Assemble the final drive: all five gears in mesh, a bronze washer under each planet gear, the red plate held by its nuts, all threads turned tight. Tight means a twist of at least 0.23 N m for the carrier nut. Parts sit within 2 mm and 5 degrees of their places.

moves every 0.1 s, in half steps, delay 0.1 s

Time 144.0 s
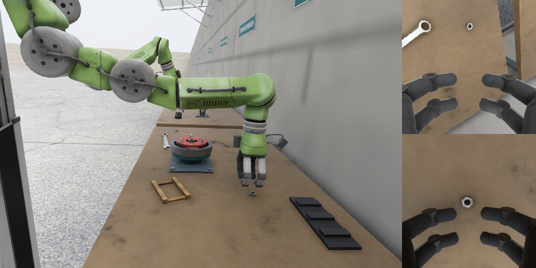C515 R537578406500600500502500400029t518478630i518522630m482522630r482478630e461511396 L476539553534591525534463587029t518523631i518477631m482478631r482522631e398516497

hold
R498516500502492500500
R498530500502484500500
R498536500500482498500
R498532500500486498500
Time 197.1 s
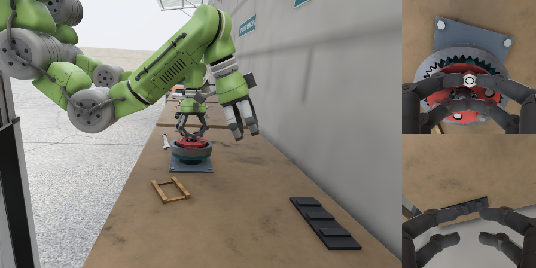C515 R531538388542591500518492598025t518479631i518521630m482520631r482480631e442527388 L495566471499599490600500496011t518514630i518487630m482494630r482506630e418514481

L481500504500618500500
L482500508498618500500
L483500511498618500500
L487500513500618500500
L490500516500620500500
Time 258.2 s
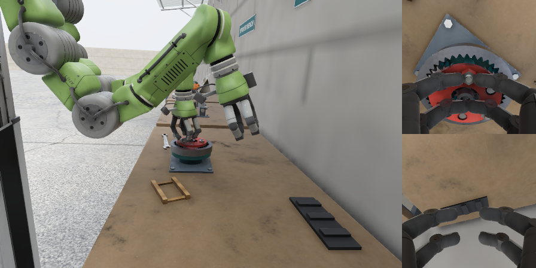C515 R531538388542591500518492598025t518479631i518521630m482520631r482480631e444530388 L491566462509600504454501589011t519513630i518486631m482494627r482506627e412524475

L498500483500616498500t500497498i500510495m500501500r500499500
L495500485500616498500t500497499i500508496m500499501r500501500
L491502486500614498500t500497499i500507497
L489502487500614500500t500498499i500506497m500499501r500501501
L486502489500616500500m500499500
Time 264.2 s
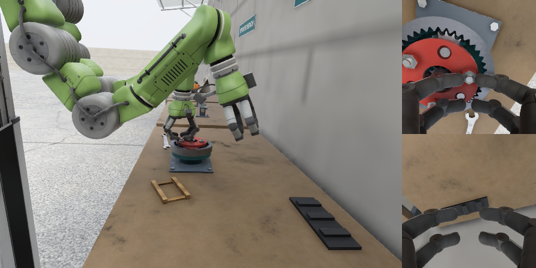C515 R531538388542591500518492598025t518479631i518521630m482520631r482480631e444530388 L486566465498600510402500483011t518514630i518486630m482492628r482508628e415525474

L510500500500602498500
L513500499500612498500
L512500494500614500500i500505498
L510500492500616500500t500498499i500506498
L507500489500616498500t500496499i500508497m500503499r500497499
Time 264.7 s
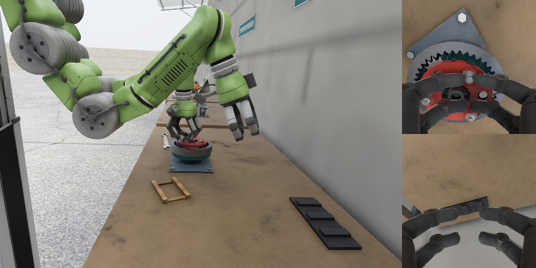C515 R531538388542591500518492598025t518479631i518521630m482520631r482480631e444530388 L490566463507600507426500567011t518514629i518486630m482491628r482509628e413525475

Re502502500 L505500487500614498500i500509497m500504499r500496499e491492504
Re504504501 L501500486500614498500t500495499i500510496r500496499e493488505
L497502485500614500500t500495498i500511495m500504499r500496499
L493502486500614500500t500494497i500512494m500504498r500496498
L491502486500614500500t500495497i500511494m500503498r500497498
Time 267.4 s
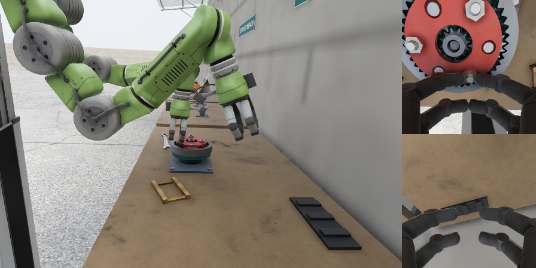C515 R531538388542591500518492598025t518479631i518521630m482520631r482480631e445531388 L482566460489599498509499400014t518516631i518486631m482492628r482508628e412508475

Lt500504500i500496500m500496500r500504500
Lt500506500i500494499m500490501r500510501
Lt500503500m500491502r500509502
Lt500501500i500497500m500492502r500508502
Lt500499500i500499500
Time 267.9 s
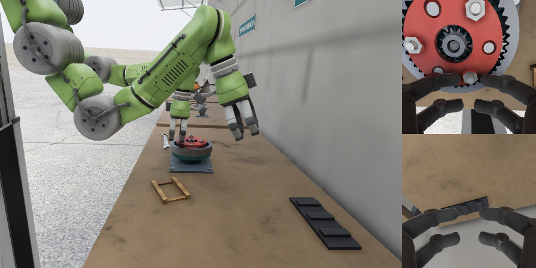C515 R531538388542591500518492598025t518479631i518521630m482520631r482480631e445531388 L482566460489599498509499400026t518522631i518479631m482482630r482518630e412508475

hold
L498498502t500499500
L498486502
L498466502
L497456514500492492500t500503500i500497500m500496500r500504500
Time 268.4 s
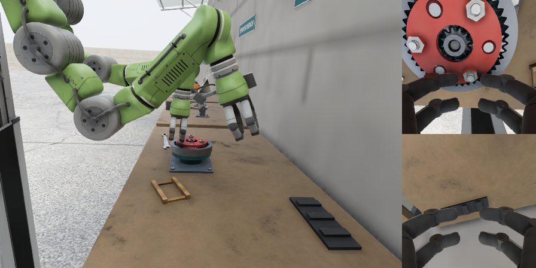C515 R531538388542591500518492598025t518479631i518521630m482520631r482480631e445531388 L482563460490599498509499400025t518521631i518479631m482480630r482520630e412506475

L497458532501478480500
L496472554500460465500
L495490577496444452500
L491504592493432449500
L490510600488428454500
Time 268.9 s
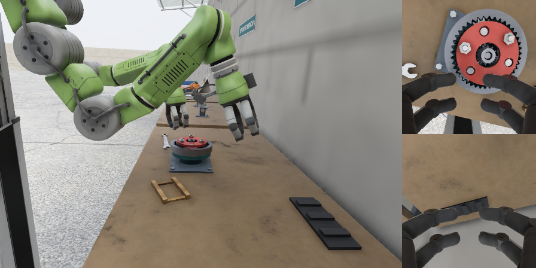C515 R531538388542591500518492598025t518479631i518521630m482520631r482480631e445531388 L482557475523597499546488412031t518524631i518476631m482476630r482524630e393516481

L484516605485428468500
L478524608484426482500
L469530608482424498500
L463536609481424510500
L457542601481428522500
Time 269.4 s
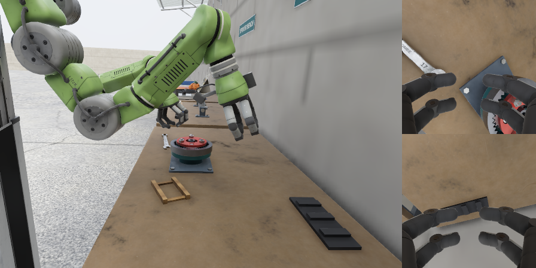C515 R531538388542591500518492598025t518479631i518521630m482520631r482480631e445531388 L477564504534594505588470463031t518524631i518476631m482476630r482524630e382523483

L453548590478432532500
L456544576480440534500
L463536563486450534500
L471528547492462527500
L478520532496474520500
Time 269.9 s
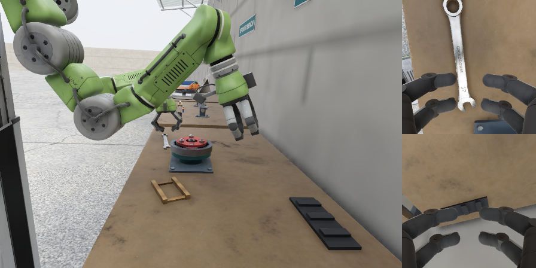C515 R531538388542591500518492598025t518479631i518521630m482520631r482480631e445531388 L466575523506600500599494514031t518524631i518476631m482476630r482524630e393521490

L485512519497484512500
hold
hold
hold
L498498500
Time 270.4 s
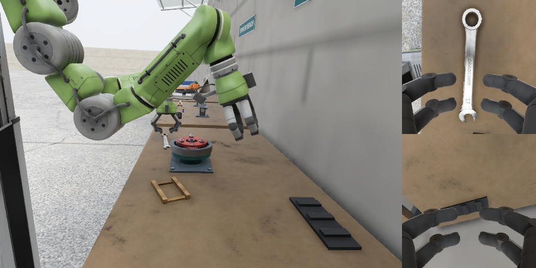C515 R531538388542591500518492598025t518479631i518521630m482520631r482480631e445531388 L464576525500600499598500521031t518524631i518476631m482476630r482524630e395521491

hold
Re510510500 L498504500e504512501
L498522498502502500500
L497538497502504502500
L498540498
L498540498500502500500t500495500i500504500m500503500r500497500
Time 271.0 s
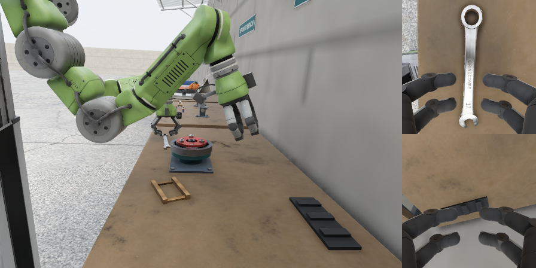C515 R531538388542591500518492598025t518479631i518521630m482520631r482480631e446532388 L464582525499600500598501520031t518524631i518476631m482476630r482524630e395524491

L498534500t500493500i500505500m500505500r500495500
L498528500i500505500
Li500505500m500505500r500495500
Li500505500m500505500r500495500
Lt500499500i500505500m500505500
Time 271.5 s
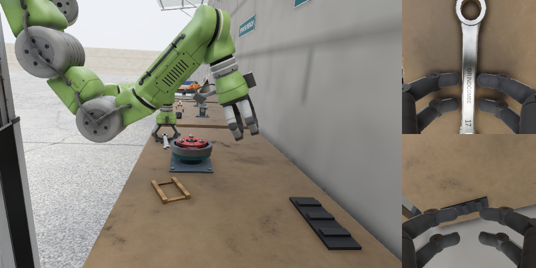C515 R531538388542591500518492598025t518479631i518521630m482520631r482480631e446532388 L464588525499600500598501519017t518517630i518483631m482482630r482518630e395526491

Lt500498500i500505500m500505500r500495500
Lt500497500i500501500m500505500r500500501
Lt500499499i500504498m500504498r500496498
Lt500494496i500512493m500511493r500488493
Lt500490493i500519488m500518488r500481488
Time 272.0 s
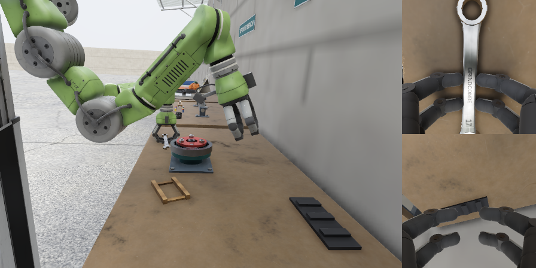C515 R531538388542591500518492598025t518479631i518521630m482520631r482480631e446532388 L464588525500600500598500519014t518516630i518486630m482486630r482516630e395526491

L498502500t500489493m500518489r500481489
Lt500491494i500516491m500516491r500483491
L496498499t500494497i500512494m500512494r500487494
L496484499t500496498i500508496m500509496r500491496
L498466500t500499500i500504499m500504498r500495498
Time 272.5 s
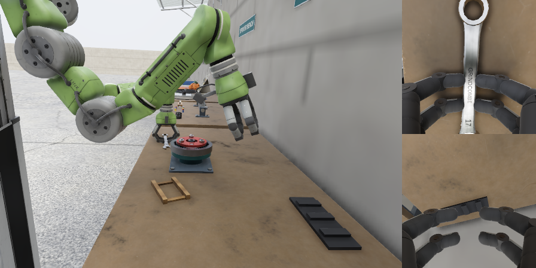C515 R531538388542591500518492598025t518479631i518521630m482520631r482480631e446532388 L464588524499600500598501519011t518514629i518488629m482487629r482514629e395526491

L500452500t501500500i500502499m500503499r500497499
L500452498500500498500
L501452494500498498500t500499499
L505452487501492496500r500496498
L513452468502480490500i500503498r500495497
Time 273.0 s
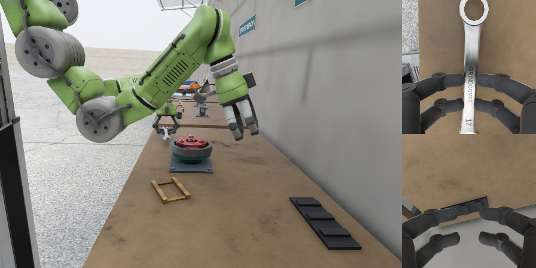C515 R531538388542591500518492598025t518479631i518521630m482520631r482480631e446532388 L465575523501600501598498522012t519515629i518487630m482487630r482515630e394522490

L521448451502468484500t500498499i500504498m500504498r500494497
L527444436501460480500
L531442427497454477500
L535444420495450478500
L535450420491450484500
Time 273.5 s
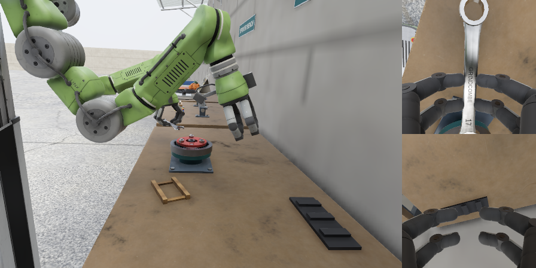C515 R531538388542591500518492598025t518479631i518521630m482520631r482480631e446532388 L473561506518598504581482556012t518515629i518487630m482487630r482515630e390524486

L537456418487448487500
L542462415484448490500
L542468413482446498500
L543474411481446504500
L543482409483446511500
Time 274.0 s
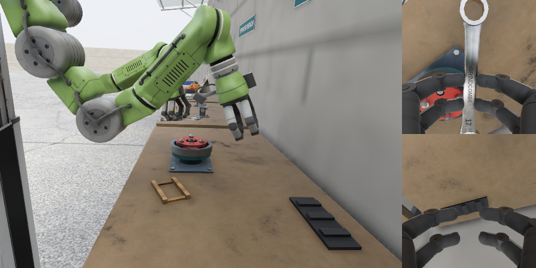C515 R531538388542591500518492598025t518479631i518521630m482520631r482480631e446532388 L484552484522598502544489589012t518515629i518487630m482487630r482515630e400523482

L545488410488448518500i500503498
L544494414490450524500
L540504421494454525500r500494496
L530518441496462518500
L514532464498472510500
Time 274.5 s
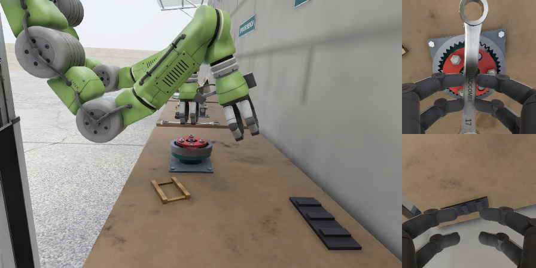C515 R531539388542591500519492598025t518479631i518521630m482520631r482480631e446532388 L495553462502600501503499600012t519515629i518487630m482486630r482515630e421514474

L503536486497484503500t500499500i500503499
L496532499498490500500
L497526505
L497522503
L498512502
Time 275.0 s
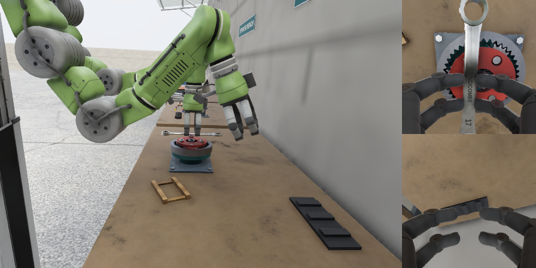C515 R531538388542591500518492598025t518479631i518521630m482520631r482480631e446532388 L496562460500600500494500600012t519515630i518487630m482487630r482515630e422518474

hold
hold
hold
L498502502500498500500
L498508502500496500500
L498510502
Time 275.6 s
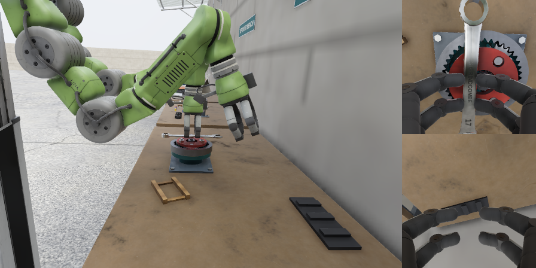C515 R531538388542591500518492598025t518479631i518521630m482520631r482480631e446532388 L496563460500600500493500600012t519515630i518487630m482487630r482515630e422519474

L498508502
hold
Li500502499m500502499r500495496
hold
hold
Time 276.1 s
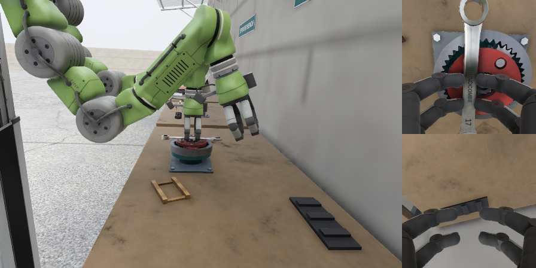C515 R531538388542591500518492598025t518479631i518521630m482520631r482480631e446532388 L496564460500600500493500600012t519515629i518487630m482486630r482515630e422520474

L498502502t500500501i500501499m500502499r500498498
Lt500500501i500501500m500501500r500500501
Lt500501500i500499500m500499500r500501500
Lt500502500i500498500m500498500r500502500
Lt500503500i500497500m500497500r500503500
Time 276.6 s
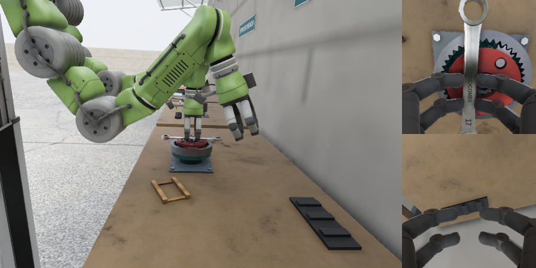C515 R531538388542591500518492598025t518479631i518521630m482520631r482480631e446532388 L496564460500600500493500600013t519516629i518486630m482486630r482515630e422520474

Lt500504500i500497500m500497500r500503500
Lt500506501i500492501m500492501r500507501
Lm500494501
Lr500504501
hold
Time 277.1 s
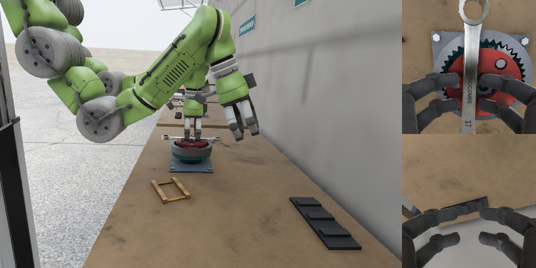C515 R531538388542591500518492598025t518479631i518521630m482520631r482480631e446532388 L496565460500600500493500600028t519522630i518479630m482478630r482522631e422520474

Lm500499500
hold
L498500502500502500500
L498502502500504500500
hold
hold
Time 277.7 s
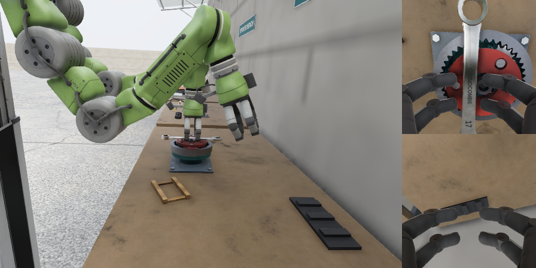C515 R531538388542591500518492598025t518479631i518521630m482520631r482480631e446532388 L496565460500600500494500600029t519523630i518477631m482477631r482523631e422520474

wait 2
L496500501t500497500i500503500m500503500r500497500
Lt500494500i500505500m500505500r500495500
Lt500495500i500505500r500495500
Lt500497500i500505500m500505500r500495500
Lt500498500i500505500m500505500r500495500
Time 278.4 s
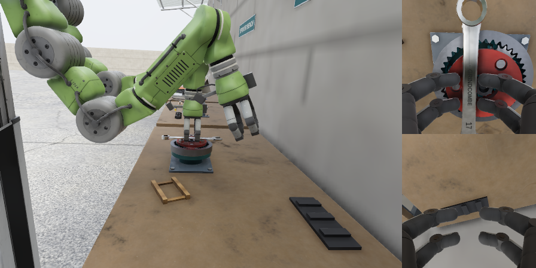C515 R531538388542591500518492598025t518479631i518521630m482520631r482480631e446532388 L496565460500600500494500600018t519518631i518483631m482483631r482517631e421520474

Lt500498500i500505500m500505500r500495500
Lt500497500i500505500m500505500r500500499
Lt500499500i500499500m500499500
Lt500495497i500509495m500510495r500489494
Lt500489493i500518488m500518488r500478488
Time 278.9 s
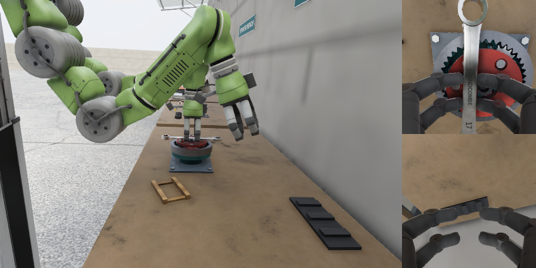C515 R531538388542591500518492598025t518479631i518521630m482520631r482480631e446532388 L495565460500600500494500600014t519516630i518485631m482485631r482516630e421520474

Lt500485489i500525482m500525482r500473482
Lt500485490i500523484m500524483r500475484
Lt500486491
Lr500476485
hold
L498496500
L498482500
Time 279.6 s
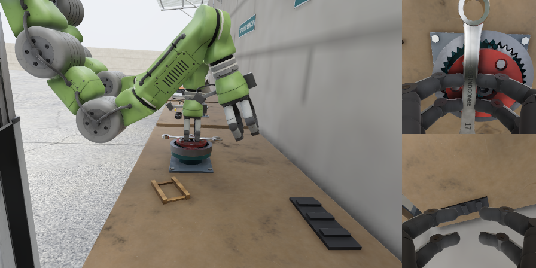C515 R531538388542591500518492598025t518479631i518521630m482520631r482480631e446532388 L496565460500600500494500600011t519514629i518487629m482486629r482514629e421520474

L496468501
L488466499499500496500
L478470497496498489500
L455478492495494478500
L434486485492490472500
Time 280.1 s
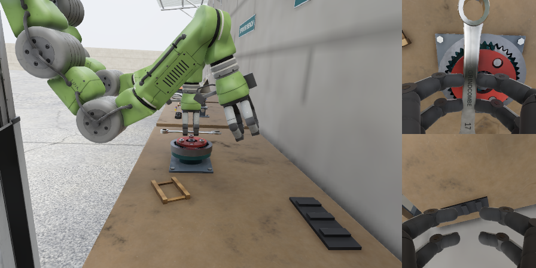C515 R531539388542591500518492598025t518479631i518521630m482520631r482480631e446532388 L493559459506600499493502600011t519514629i518487629m482486629r482514629e415522475

L414494481490486473500
L407500477490484481500
L409508477496486499500
L415512477501486515500
L427514477504488526500
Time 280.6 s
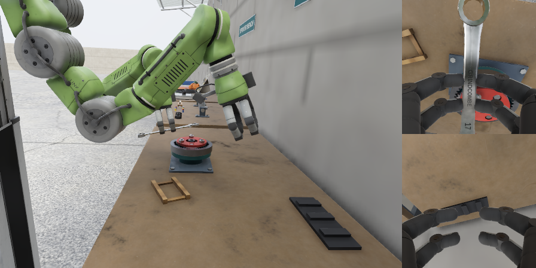C515 R531538388542591500518492598025t518479631i518521630m482520631r482480631e446532388 L469559453519598495480509598011t519514629i518487629m482486629r482514629e391531478

Re500502500 L441514480508490528500e495466497
Re500502500 L456512486509492525500e499460496
Re500502500 L467510491506494520500e501468496
L480516496e500488498
L492524500e498504502
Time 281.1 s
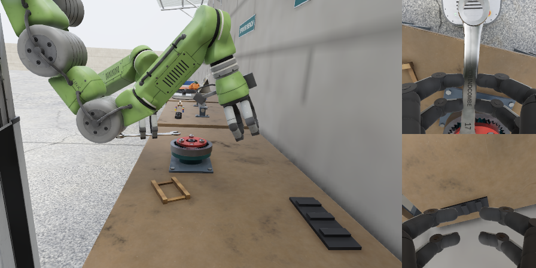C515 R531539388542591500518492598025t518479631i518521630m482520631r482480631e447533388 L458562450501600501473499596011t519514629i518487629m482486629r482514630e390524477

L498526502500500500500
L498522502
L498512500
hold
hold
